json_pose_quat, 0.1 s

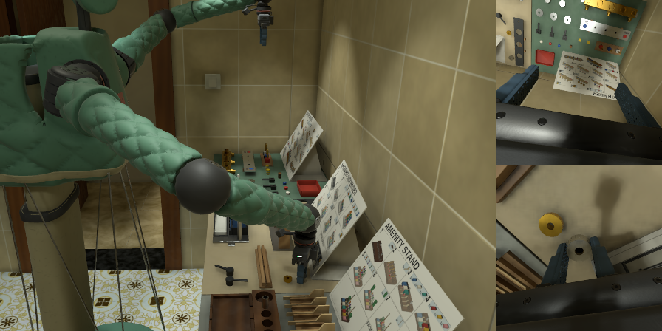R 746 -281 15, 0 0 -100, 38 92 0, 32. L 673 619 664, 0 0 -100, 0 100 0, 110. Base. Camera 516 -1446 835, 4 93 -35, 100 -4 1
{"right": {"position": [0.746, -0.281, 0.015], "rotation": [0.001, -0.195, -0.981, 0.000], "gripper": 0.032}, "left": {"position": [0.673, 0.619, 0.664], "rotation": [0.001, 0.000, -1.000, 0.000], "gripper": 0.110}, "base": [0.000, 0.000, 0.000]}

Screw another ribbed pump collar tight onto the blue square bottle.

{"right": {"position": [0.745, -0.280, 0.021], "rotation": [-0.001, -0.191, -0.982, 0.001], "gripper": 0.000}}
